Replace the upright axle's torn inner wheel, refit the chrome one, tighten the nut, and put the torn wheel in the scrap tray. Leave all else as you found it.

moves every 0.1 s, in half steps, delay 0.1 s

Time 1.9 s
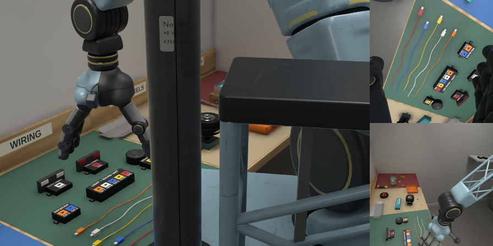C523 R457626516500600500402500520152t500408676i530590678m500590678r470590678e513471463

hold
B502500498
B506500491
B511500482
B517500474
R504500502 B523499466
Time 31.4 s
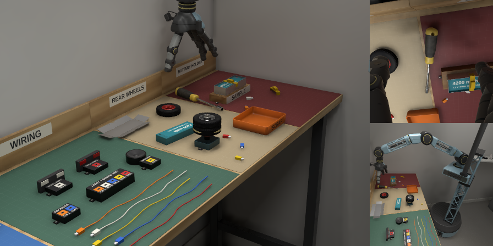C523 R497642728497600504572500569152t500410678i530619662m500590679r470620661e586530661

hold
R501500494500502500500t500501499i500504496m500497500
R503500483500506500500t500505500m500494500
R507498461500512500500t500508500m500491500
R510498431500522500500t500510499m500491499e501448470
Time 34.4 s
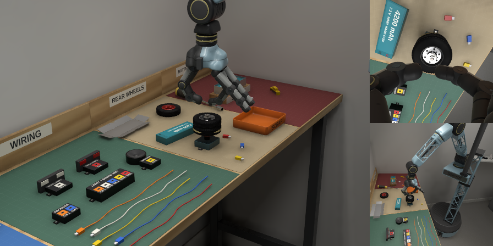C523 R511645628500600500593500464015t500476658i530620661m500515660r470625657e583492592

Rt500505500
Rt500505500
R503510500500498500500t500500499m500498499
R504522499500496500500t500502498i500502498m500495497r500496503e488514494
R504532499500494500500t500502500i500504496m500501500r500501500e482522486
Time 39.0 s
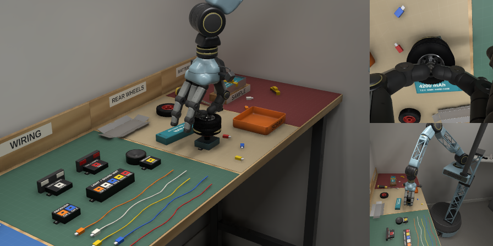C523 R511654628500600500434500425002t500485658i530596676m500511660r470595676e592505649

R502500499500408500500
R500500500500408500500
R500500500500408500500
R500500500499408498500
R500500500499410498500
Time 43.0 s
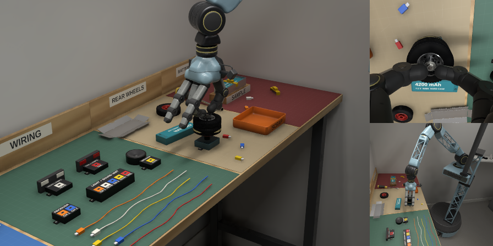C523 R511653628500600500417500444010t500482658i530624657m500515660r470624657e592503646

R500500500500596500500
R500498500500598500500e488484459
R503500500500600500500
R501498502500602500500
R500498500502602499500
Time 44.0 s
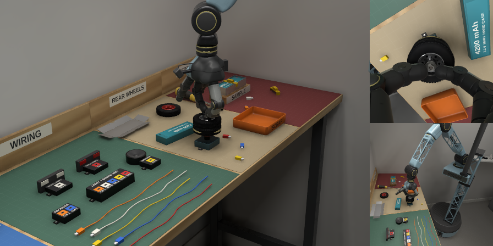C523 R511653628500600500477500597010t500482658i530624657m500515660r470625657e585495619

R502500499503608500500
R501500502501608502500
R502500499500606500500e491500453
R502502499502606499500
R502502499502608499500
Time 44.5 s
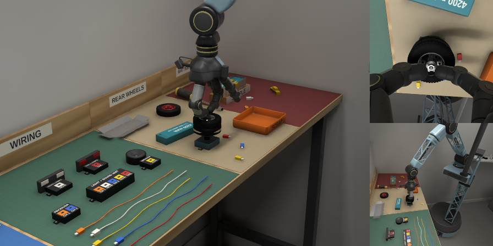C523 R512653628500600500571500571010t500482658i530624657m500515660r470625657e582495605

R500502497502608499500
R503502500502604499500
R501504502502596499500t500502500m500498500
R500502500501560502500t500505500m500495500
R500500500501520502500m500495500
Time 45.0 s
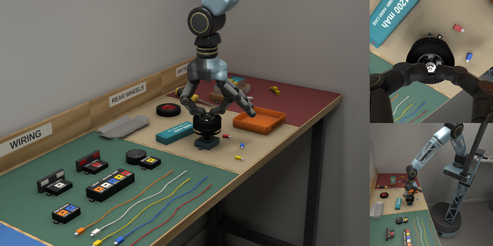C523 R511654627500600500600500492006t500484658i530624657m500513660r470625657e579498592

Rt500505500m500495500
R502500499500490500500t500500499m500499499
R502500499500456500500t500502498i500498502m500496497r500498502
R503502500499418498500t500502497i500494505m500495496r500493506e508492549
R501500502499396498500t500504498i500493506m500494497r500493506
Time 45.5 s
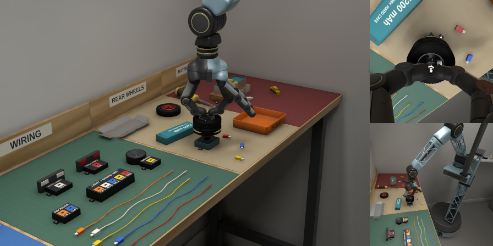C523 R512653628500600500598500522003t500485658i530622659m500512660r470623659e580496596

R501500502500392500500t500504498i500492506r500492506
R498500501498392501500t500505498i500492506m500493497r500492506
R498500501498392501500t500505497i500492506m500492496r500492506
R498500501498392501500i500492505r500492505
R500500500500392500500i500492505r500492505
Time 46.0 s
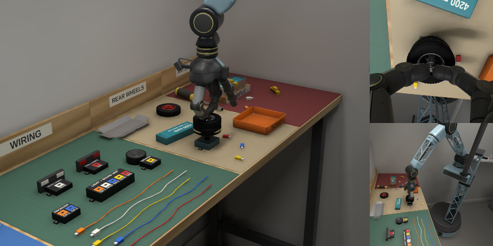C523 R512653628500600500532500595003t500485658i530610668m500512660r470610668e583495611

R499500498500392500500i500492505r500492505
R499500498498392501500i500492505r500492505
R499500498497392500500i500492504r500493504
R499500498499394498500e514512561
R499500498500396500500i500495502r500497501
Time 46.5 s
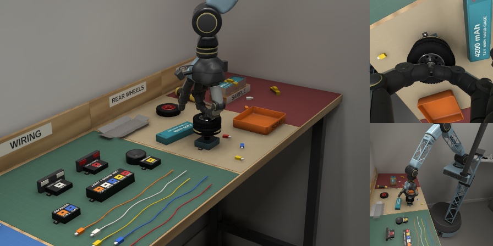C523 R511653628500600500436500577003t500486658i530598675m500512660r470599675e586497625

R499500498498398501500
R500500497498398501500i500497501r500497501
R500500497498398501500
R500500497499398498500
R500500497499400498500
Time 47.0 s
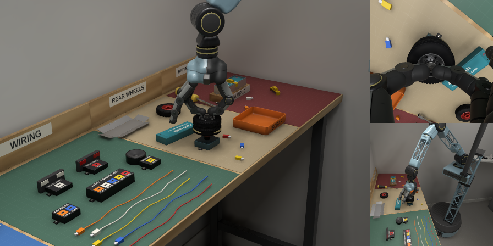C523 R511653628500600500400500491003t500485658i530594676m500511660r470596676e590500639

R502500499500402500500
R502500499500404500500
R502500499500406500500
R502500499498406501500e514528551
R502500499497406500500
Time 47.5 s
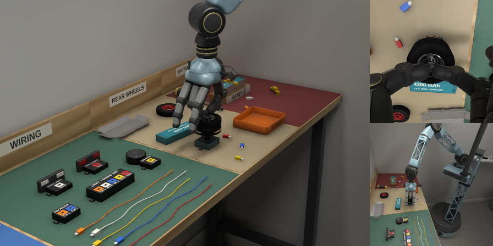C523 R511653628500600500446500416002t500485658i530594676m500511660r470596676e593506652

R502500499499406498500
R502500499500408500500
R502500499500410500500
R502500499500410500500
R502500499500412500500e511530536
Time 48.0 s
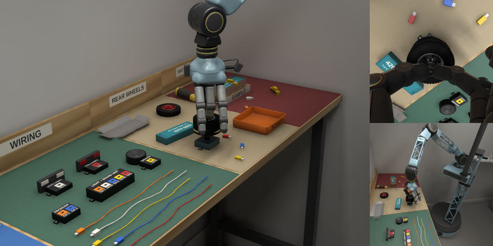C523 R512653628500600500529500404002t500485658i530594676m500511660r470596676e596513662

R500500500500412500500
R500500500500412500500
R500500500498412501500
R500500500498414501500
R500500500500414500500e508530529
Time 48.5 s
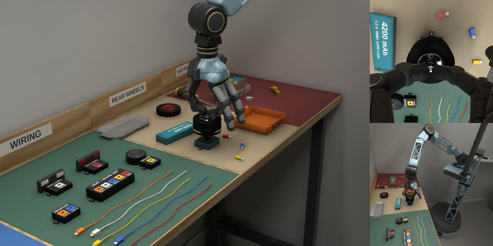C523 R512653628500600500590500456003t500485658i530594676m500511660r470596676e599521670

R500500500500424500500
R500500500500454500500
hold
hold
Rr500499500
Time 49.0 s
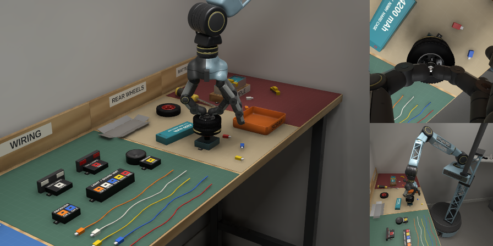C523 R512653628500600500600500492003t500485658i530594676m500511660r470596676e600525674

Rt500502498m500496498
Rt500499500m500499500r500501500
Rm500501500r500501500
Rt500499500
Rt500498500m500502500
Rt500497500i500502499m500503500r500502499
Rt500498500i500506498m500503500r500505497
Ri500515492r500516491
R502498499500522500500i500517490r500517490
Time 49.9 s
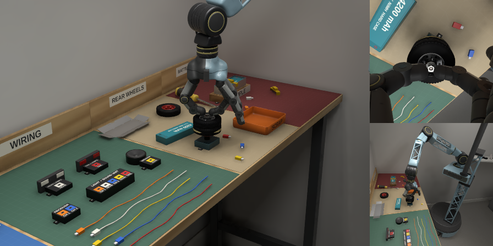C523 R512653628500600500600500491009t500483658i530598675m500515660r470599674e600525673

R502498499500556500500i500516490r500516489
R500496500500578500500i500513491r500513490e496476481
R500494500500586500500i500511492r500510492
R500496500500588500500i500508494
R499496498500588500500i500505496r500503497
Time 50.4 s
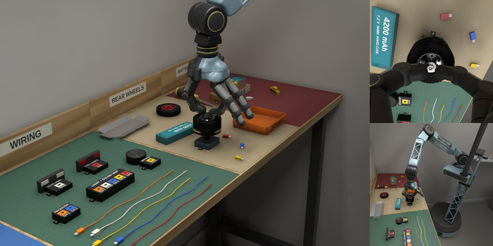C523 R512653628500600500577500437009t500482658i530621660m500515660r470622659e598518668

R500498497500588500500i500502498r500502499
R500498500500588500500e492474471
R500498500500588500500
R500500500500590500500i500503497
R500500500500590500500
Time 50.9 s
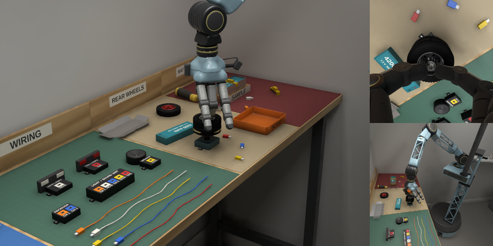C523 R511652628500600500505500400009t500482658i530622660m500515660r470625657e595510659

R500498500500592500500
R501498502500594500500
R501498502500594500500e489478464
R500500500500594500500
R500500500500596500500
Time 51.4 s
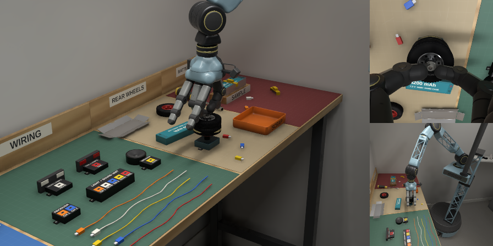C523 R511652628500600500426500433009t500482658i530622659m500515660r470625657e592503648

R500500500500596500500
R500498500500598500500
R501498502500600500500
R503498500500600500500
R502498499500602500500
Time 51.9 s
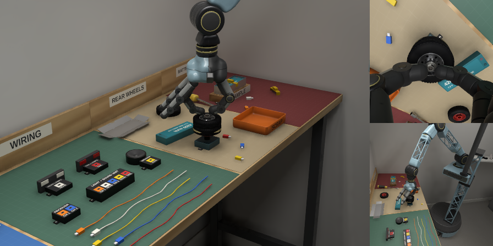C523 R511652628500600500402500519009t500482658i530622659m500515660r470625657e589498635

R503500500500604500500
R500500500500602500500e489492454
R500498500502604499500
R503500500502606499500
R502500499500608500500
